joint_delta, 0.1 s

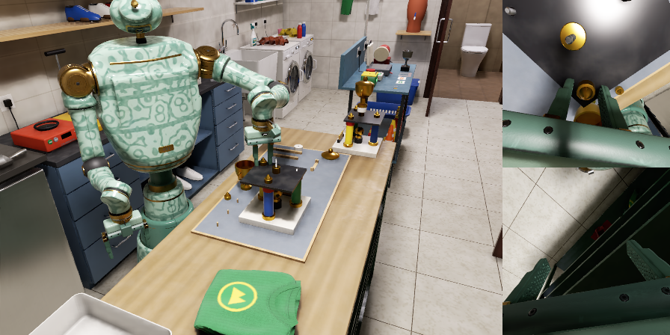R joints 6 2 -3 99 48 -127 49, 374 -235 806, 0 0 -100, 0 100 0, 110. L joints 66 40 -60 98 118 -130 -101, 479 227 1040, -1 0 -100, -31 -95 0, 36. Torso joints 414. Base. Camera 1391 -341 1581, -77 44 -46, 51 86 -3

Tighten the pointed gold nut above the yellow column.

L532514453501496548743500 B500500500
